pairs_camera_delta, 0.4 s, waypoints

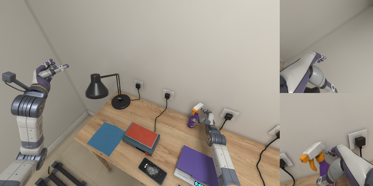R 380 142 878, -39 -12 91, 77 -58 25, 89, tips 15 -5 124, 21 97 127, 4 102 125, -13 103 122, -28 102 103. L -356 -126 587, 51 -68 53, 84 27 -47, 96, tips 15 12 123, 21 -106 124, 4 -106 125, -13 -107 122, -28 -104 102. Camera 1774, -7 -70 -71

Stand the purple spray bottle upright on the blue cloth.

R: position x=-4 y=-4 z=+7 rotation rx=+0.4 ry=+0.1 rz=-0.1 grip=-10 thumb thumb_x=+0 thumb_y=+8 thumb_z=+0 index index_x=+1 index_y=+4 index_z=-2 middle middle_x=+0 middle_y=-8 middle_z=+0 ring ring_x=+0 ring_y=-6 ring_z=+0 little little_x=+0 little_y=-4 little_z=+2 | L: position x=+0 y=+0 z=+0 rotation rx=+0.0 ry=+0.0 rz=+0.0
